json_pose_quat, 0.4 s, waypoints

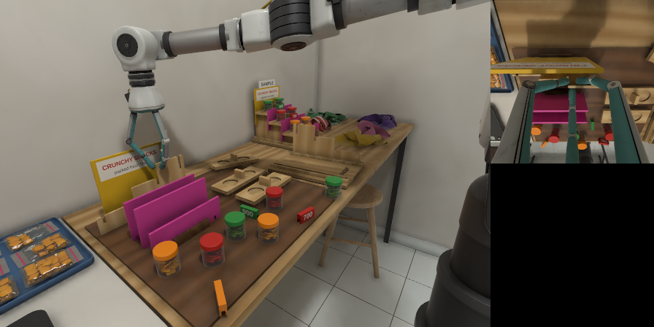R 684 78 129, 0 0 -100, -50 -87 0, 16, tips 0 -13 200, 13 8 199, -13 8 199. Base. Camera 73 414 370, 62 -70 -36, -76 -65 -6
{"arm": {"position": [0.684, 0.078, 0.129], "rotation": [0.001, 0.966, -0.259, 0.002], "gripper": 0.016, "thumb": [0.000, -0.013, 0.200], "index": [0.013, 0.008, 0.199], "middle": [-0.013, 0.008, 0.199]}, "base": [0.000, 0.000, 0.000]}

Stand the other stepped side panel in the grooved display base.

{"arm": {"position": [0.684, 0.078, 0.127], "rotation": [0.001, 0.966, -0.259, 0.003], "gripper": 0.010, "thumb": [0.000, -0.011, 0.200], "index": [0.007, 0.004, 0.199], "middle": [-0.013, 0.007, 0.199]}}
